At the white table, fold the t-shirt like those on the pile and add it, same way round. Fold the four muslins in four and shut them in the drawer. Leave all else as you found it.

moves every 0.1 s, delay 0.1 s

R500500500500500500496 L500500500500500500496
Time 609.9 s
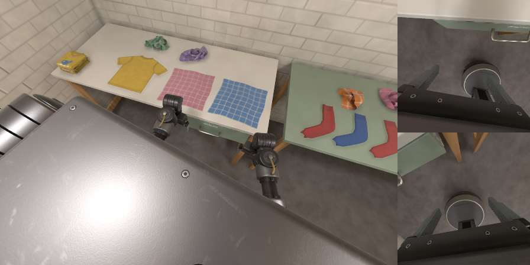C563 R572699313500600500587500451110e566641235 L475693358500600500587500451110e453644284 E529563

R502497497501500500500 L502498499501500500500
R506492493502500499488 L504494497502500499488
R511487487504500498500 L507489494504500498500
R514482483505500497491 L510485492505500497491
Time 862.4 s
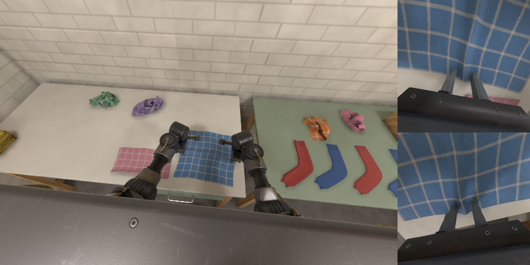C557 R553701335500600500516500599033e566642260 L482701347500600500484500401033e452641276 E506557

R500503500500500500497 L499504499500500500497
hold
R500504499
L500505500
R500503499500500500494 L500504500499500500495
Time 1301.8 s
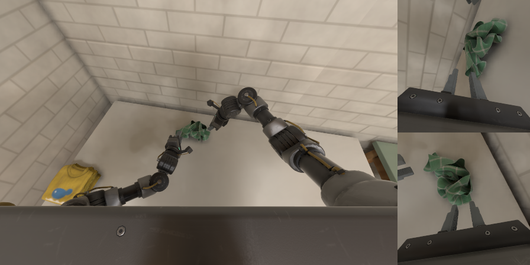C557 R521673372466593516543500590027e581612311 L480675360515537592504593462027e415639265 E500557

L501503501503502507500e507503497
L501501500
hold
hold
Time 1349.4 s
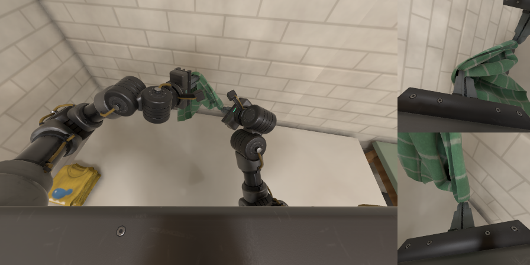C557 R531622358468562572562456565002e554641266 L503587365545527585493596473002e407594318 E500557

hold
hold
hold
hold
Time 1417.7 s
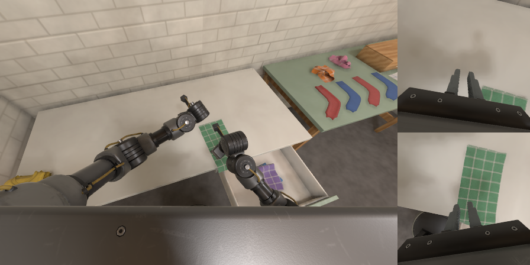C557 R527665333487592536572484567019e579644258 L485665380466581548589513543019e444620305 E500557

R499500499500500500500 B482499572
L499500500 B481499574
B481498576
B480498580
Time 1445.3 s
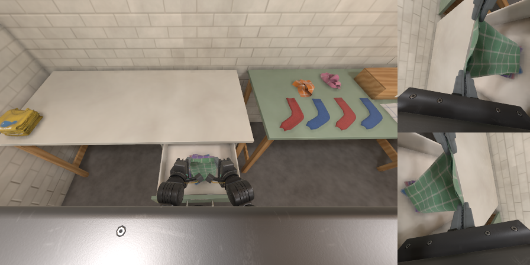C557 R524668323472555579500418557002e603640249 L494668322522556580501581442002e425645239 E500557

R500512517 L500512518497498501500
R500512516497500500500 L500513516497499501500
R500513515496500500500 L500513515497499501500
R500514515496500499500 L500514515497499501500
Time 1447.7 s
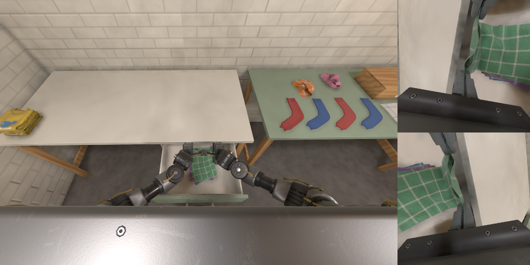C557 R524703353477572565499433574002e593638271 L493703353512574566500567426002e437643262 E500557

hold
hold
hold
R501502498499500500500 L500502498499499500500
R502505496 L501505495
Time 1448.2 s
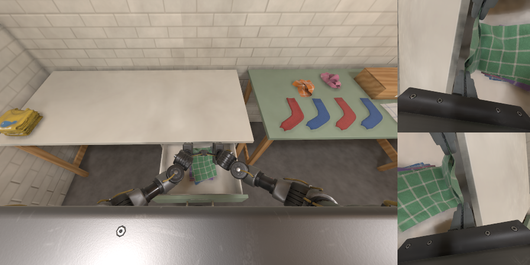C557 R524703353477572565499433574002e593638271 L494703353512574566500567426002e437643262 E500557

R503508493498499499500 L502508492498499500500
R503510491498499499500 L502510490498498500500
R503512490497499499500 L502512488497498499500
R503513489497499499500 L503513487497498499500
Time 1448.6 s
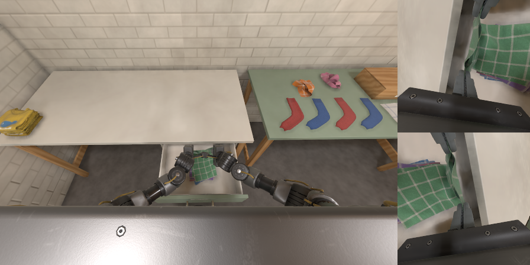C557 R525707350477574563498435576002e594638270 L494707350511576565502565424002e438644260 E500557

R503513489497498499500 L503513486497498500500
R503513488496498499500 L504512486497498500500
R504512488496498499500 L503512487497498499500
R504512489497499499500 L503513487496498499500
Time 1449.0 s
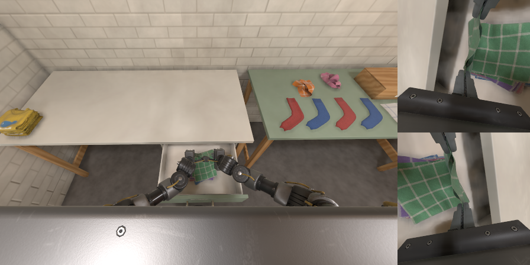C557 R526712346477578559495439579002e594638268 L496712344510578562505561421002e441644258 E500557

R503512489497498499500 L503513486496498500500
R502512489496498499500 L504512485496498500500
R503512489496498498500 L503512485496498499500
R503512488496499498500 L503512486496498499500
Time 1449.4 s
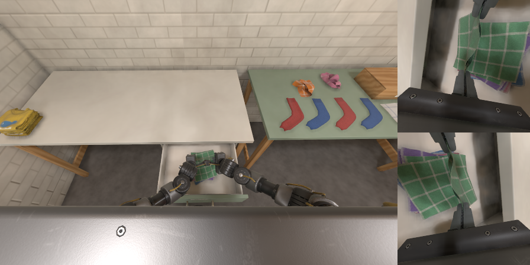C557 R528717341477581554492443582002e595639267 L497717338509581557508557418002e444645255 E500557

R503512487495499499500 L503511486496498499500
R503512487495498499500 L504511485495498499500
R503511487494498498500 L503511484494498499500
R502510486494499498500 L503511485494499499500
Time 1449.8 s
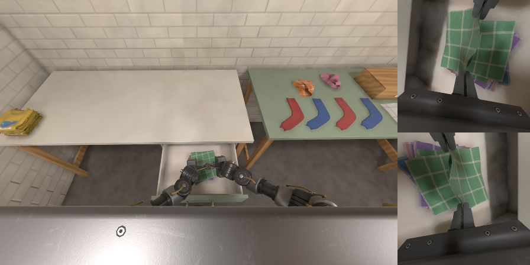C557 R529723335477585547489450586002e595639266 L499723331508585551511550414002e446645252 E500557

R501510486493499499500 L501510485494499499500
R501509486493499499500 L500509485493499499500
R500507489494500499500 L500507487494500499500
R500505491496500499500 L500505491496500499500
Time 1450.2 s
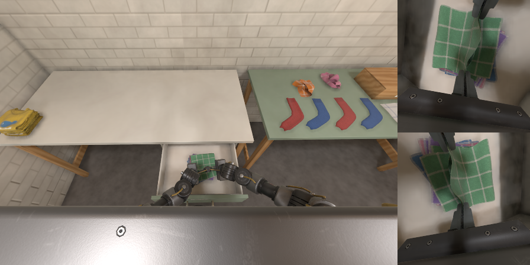C557 R530726330478589540487457589002e594639265 L499726326509589544513543411002e447645250 E500557

hold
L500501499
R500500500
hold
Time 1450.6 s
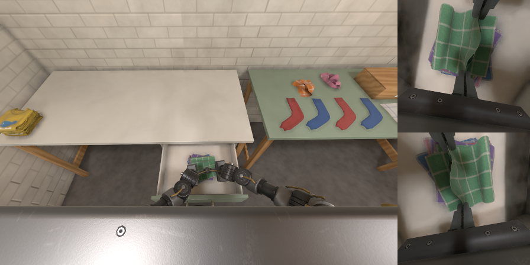C557 R530727329479590538487459590002e594640265 L499727324510590542513541410002e447645249 E500557

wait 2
R500501500499500500512 L500500499499500500512
R500502499
R500501499499500500500 L500501499499500500500
R500501498498500500500 L500501499499500500500
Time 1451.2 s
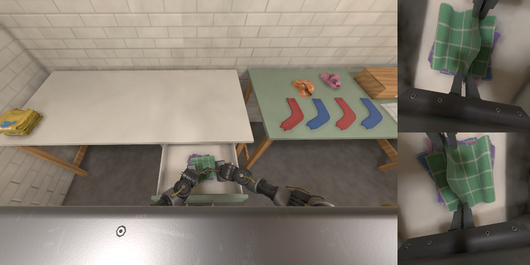C557 R530728328479591537487460591011e593640265 L499727324510591541513540409014e447645249 E500557

R500500498498500500500 L500501498498500499500
R500500498498500500500 L500500498498500499500
R500500498498500499500 L500500497497500500500
R500501498497500499500 L501501497497500500500
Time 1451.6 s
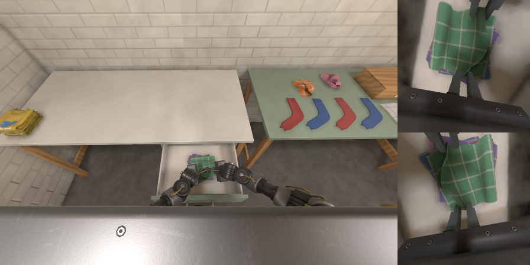C557 R530728327479592534487463592014e593640265 L499728323510592539514537408014e447645249 E500557

R500501496495500499500 L501501496496500499500
R501502493493500499500 L501502494494500499500
R501503490490500499500 L501502490490500499500
R501503488488500498500 L501503487487500498500
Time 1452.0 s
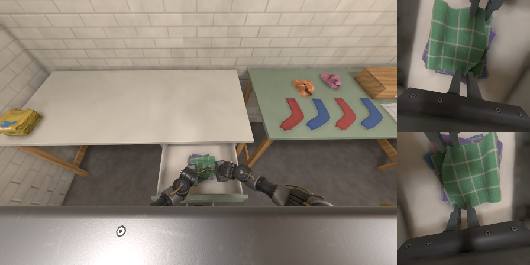C557 R530729325480594527486470594014e591640266 L499728321511594532514530406014e449645249 E500557

R502504485486500497500 L501504484485500497500
R501504483485500497500 L502504483485500496500
R502501487488500497500 L502500487488501497500
R500496492492500498500 L500496493493501498500
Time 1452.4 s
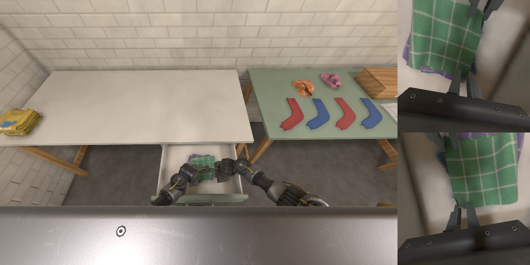C557 R530730319484598508486490598014e585640269 L500730315515598512515510402014e453645248 E500557

R501489496 L500489497496500499500
R500483498 L500484498
R500481499 L500481499501500500500
R500482499501500500500 L500482499502500501500
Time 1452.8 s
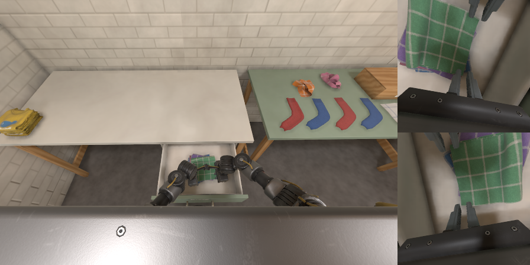C557 R531725318485599504486494599014e586640268 L500725313517598507514505401014e453645246 E500557

R500482500503500501500 L500483500503500501500
R501483501504500501500 L500483501504500501500
R501484501504500501500 L499483500504500501500
R501484501504500501500 L498484500504500501500
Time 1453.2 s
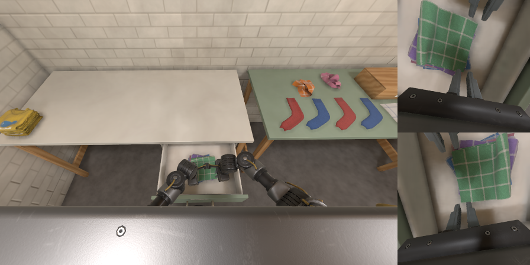C557 R531718318485599507486491599014e588641266 L500718313516598511514509401014e450645244 E500557

R501484501504500501500 L498484501504500501500
R501484502504500501500 L498484501505500501500
R502485502504500501500 L498485502505500501500
R502486502504500501500 L498486502504500501500
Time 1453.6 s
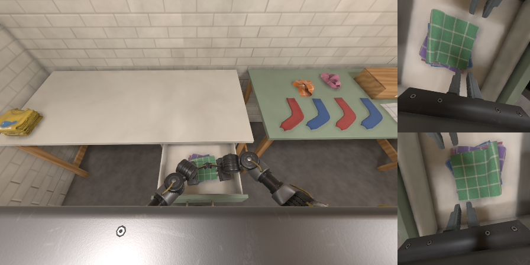C557 R531712318483598513486485598014e591641263 L499711314514597517514515402014e445646243 E500557

R501489502503500501500 L499489502503500501500
R501491502502500501500 L499492501
L499495501
R500499500501500500500
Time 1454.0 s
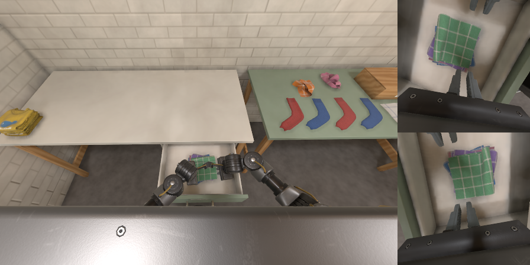C557 R532706319482597517486480597014e593641262 L499706314513597522514520403014e440646244 E500557

R500500500
hold
hold
R500496500500503500500 L498496500501498500500
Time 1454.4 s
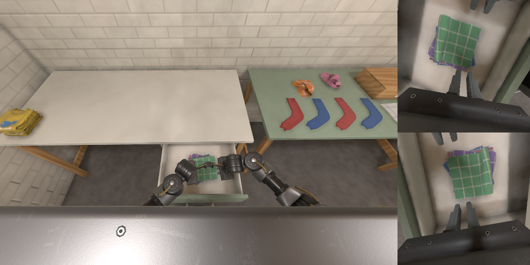C557 R532706319482597518486479597014e594640261 L499706314513597522514520403014e440646244 E500557

R500491500501507500500 L497490500501495500500
R501487500502511499500 L495484499500492500500
R501484500502514499503 L495481498500491500503
R501481500502516499500 L494480496500489501500
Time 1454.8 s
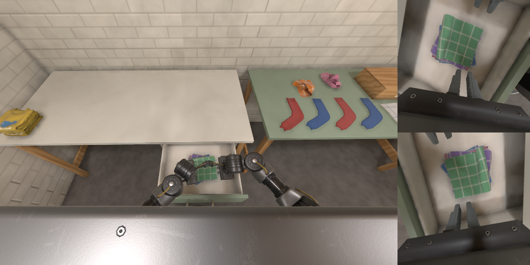C557 R533702319485596522497478597014e592642258 L497701314511597523522521405014e437646246 E500557

R501480500502517499504 L495482495500488501504
R503482501503517500500 L496485493500486499500
R503483500503517502500 L497489490500485498500
R503484500503516504500 L498491485500484497500
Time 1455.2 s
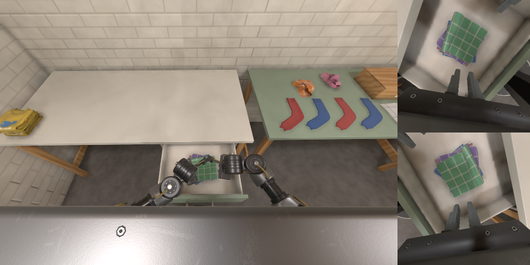C557 R533695319490596527518475595018e587644253 L496695312507596525536521409018e431645251 E500557

R503485500503516505500 L498491482500483496500
R503486501503516504500 L497493478500483495500
R503487502503516504503 L497494476501483495503
R504487502504516504500 L496495474501483496500
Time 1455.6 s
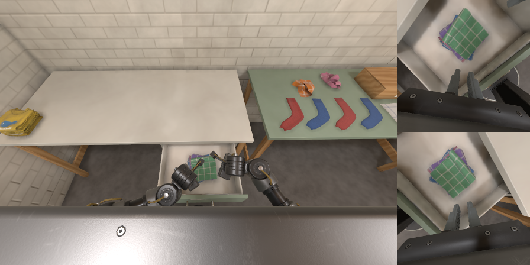C557 R534689320492594533541473587018e587644248 L494691305506596527558519421018e423643257 E500557

R505487502504516505504 L496496475500483496504
R506486502503516505500 L497498475500483496500
R507486502503516506500 L499500475501483495500
R509485502503517506500 L499503475502483495500
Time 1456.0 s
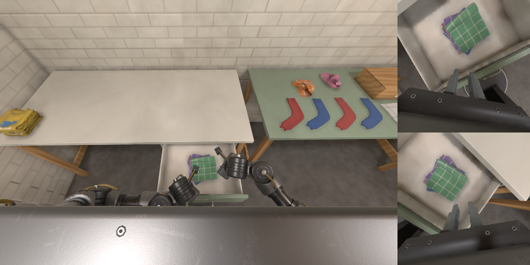C557 R536683320494592539562473574022e593643248 L493690294505595530577516438022e416637271 E500557

R512484503503517506500 L499506474503483496500
R514484503503516506500 L500509475503484496500
R517485503503516506503 L501512476503484496503
R519485503504516507500 L502515478503484496500
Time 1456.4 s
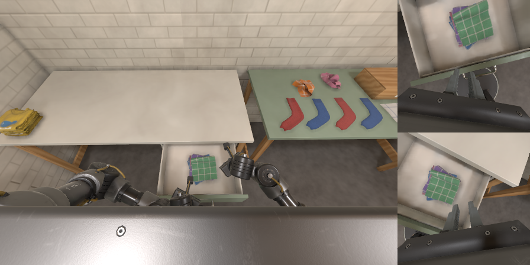C557 R542676321496589545582477553022e597642245 L492693283503593536592512462022e423630290 E500557

R519484503504517507504 L503516482504484495504
R518485504503516507500 L503517488504485495500e518502499
R518486504503516507505e502499489 L502518494503487496500
R518486503503516508500e503499487 L501522498503490496500
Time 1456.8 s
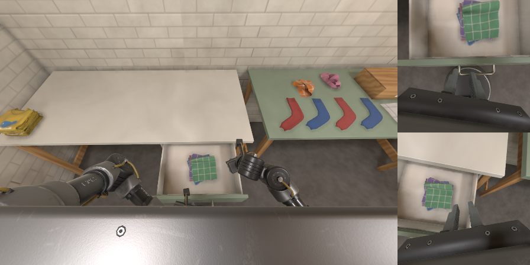C557 R549671323498587549593483534022e600641243 L493699277500591541598508481026e431630292 E500557

R518486503504515508500e503499485 L501525500503492496500
R518487503503514508500e500500485 L502527501503493496500
R517489503503513508500e498500486 L501527502502493497500
R514491503503510506500 L501523503502494497500
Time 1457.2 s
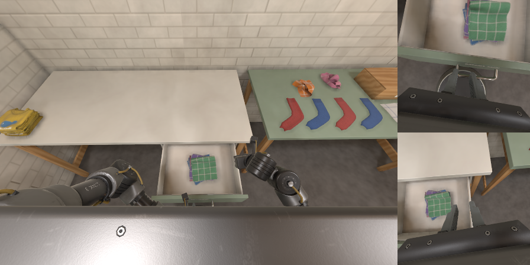C557 R556665324499585553599493512027e600641236 L494709276500589545600503494026e434633287 E500557

R510493502502508504500 L500518503502496498500
R506496501501504502500 L501509502
L500503501
hold
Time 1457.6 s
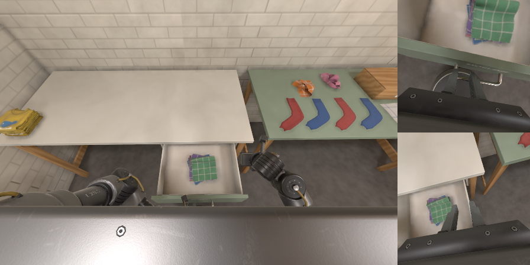C557 R561663325500583556600500500027e599641232 L494717278499588548600501501026e435636282 E500557

L500500500
hold
L500500502
L500499504500500499500
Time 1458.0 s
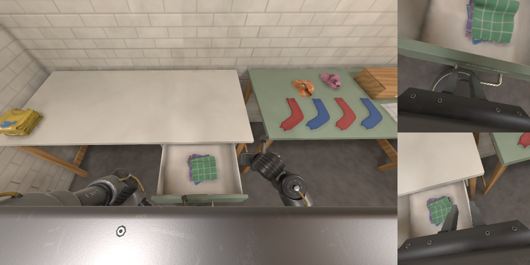C557 R561663325500583556600500500027e599641232 L494717278499588548600501501026e434636282 E500557

L500499506
L500499507
L500500507
L500500507501500500500
